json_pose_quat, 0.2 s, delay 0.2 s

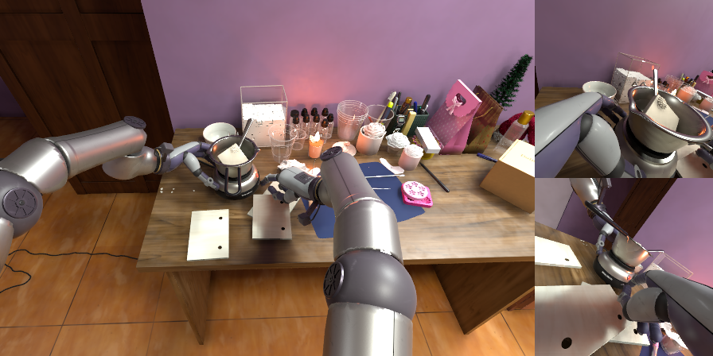R 741 -52 13, 18 25 -95, 58 75 31, 0, tips 36 86 104, 29 121 134, 6 28 84, -11 25 77. L 770 135 47, 10 -77 -64, -99 -14 0, 92, tips 17 3 137, 28 -107 138, 5 -106 138, -16 -102 134. Camera 215 -134 634, 68 16 -71, 25 -97 2
{"right": {"position": [0.741, -0.052, 0.013], "rotation": [0.046, 0.319, 0.935, 0.147], "gripper": 0.000, "thumb": [0.036, 0.086, 0.104], "index": [0.029, 0.121, 0.134], "middle": [0.006, 0.028, 0.084], "ring": [-0.011, 0.025, 0.077]}, "left": {"position": [0.770, 0.135, 0.047], "rotation": [0.281, 0.682, -0.593, 0.321], "gripper": 0.092, "thumb": [0.017, 0.003, 0.137], "index": [0.028, -0.107, 0.138], "middle": [0.005, -0.106, 0.138], "ring": [-0.016, -0.102, 0.134]}}

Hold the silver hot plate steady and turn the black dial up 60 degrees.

{"right": {"position": [0.744, -0.051, 0.010], "rotation": [0.046, 0.320, 0.935, 0.147], "index": [0.029, 0.124, 0.133], "middle": [0.005, 0.028, 0.083], "ring": [-0.010, 0.025, 0.077]}, "left": {"position": [0.769, 0.133, 0.043], "rotation": [0.284, 0.683, -0.593, 0.318], "gripper": 0.077, "thumb": [0.016, -0.006, 0.138], "index": [0.028, -0.103, 0.139], "middle": [0.005, -0.104, 0.138], "ring": [-0.017, -0.101, 0.134]}}
